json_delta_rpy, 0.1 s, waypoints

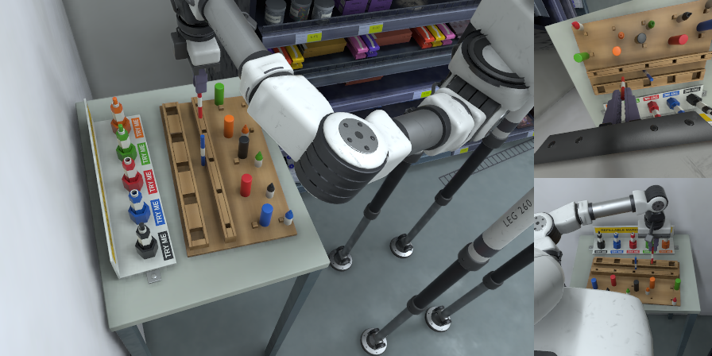R 673 -219 180, 0 0 -100, -5 100 0, 8. Base. Camera 787 392 776, -25 -52 -82, -95 28 11

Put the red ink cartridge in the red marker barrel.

{"arm": {"position": {"x": 34.5, "y": 19.8, "z": 59.0}, "rotation": {"roll": 0.0, "pitch": 0.2, "yaw": 0.1}, "grip": 0.06}, "base": {"forward": 0.2, "left": -0.3, "turn_left": 0.0}}
